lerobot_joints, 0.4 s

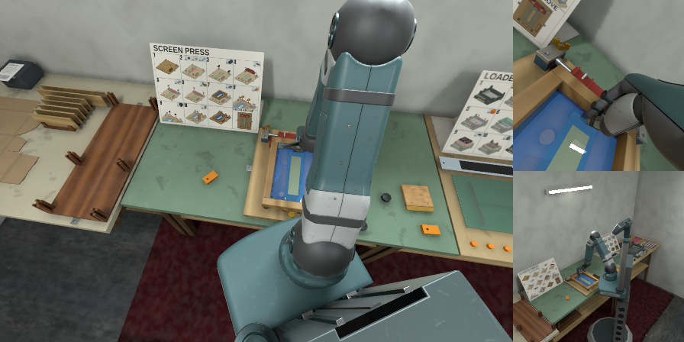R joints 28 30 140 -28 3, 433 -178 37, 1 2 -100, 87 -50 0, 0, tips 17 42 123, 24 52 125, 5 42 121. Torso joints 695. Base. Camera 2 150 766, 47 -18 -86, -35 -94 0
{"j1.pos": 27.9, "j2.pos": 30.3, "j3.pos": 140.1, "j4.pos": -27.5, "j5.pos": 2.6, "grip.pos": 0, "thumb_x.pos": 16.6, "thumb_y.pos": 41.9, "thumb_z.pos": 123.0, "index_x.pos": 23.9, "index_y.pos": 51.7, "index_z.pos": 125.2, "middle_x.pos": 5.1, "middle_y.pos": 42.1, "middle_z.pos": 121.1, "t1.pos": 694.7, "forward.pos": 0.0, "left.pos": 0.0, "turn_left.pos": 0.0}

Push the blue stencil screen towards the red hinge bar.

{"j1.pos": 27.8, "j2.pos": 25.8, "j3.pos": 141.7, "j4.pos": -24.3, "j5.pos": 2.7, "grip.pos": 0, "thumb_x.pos": 16.3, "thumb_y.pos": 42.7, "thumb_z.pos": 122.4, "index_x.pos": 23.7, "index_y.pos": 51.4, "index_z.pos": 125.1, "middle_x.pos": 4.1, "middle_y.pos": 50.1, "middle_z.pos": 125.1, "t1.pos": 694.7, "forward.pos": 0.0, "left.pos": 0.0, "turn_left.pos": 0.0}
